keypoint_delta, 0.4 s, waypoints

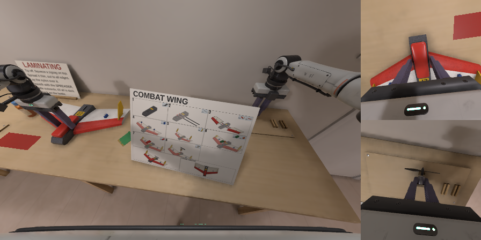R 400 459 454, 0 100 0, 99 0 -13, 23. L -559 454 367, 0 100 1, -99 -1 12, 62. Base. Head 0 49. Camera 505, 0 75 66, 100 0 0

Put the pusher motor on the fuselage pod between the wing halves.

R506474497523500498477500502 L500486500 B500500500 E499500
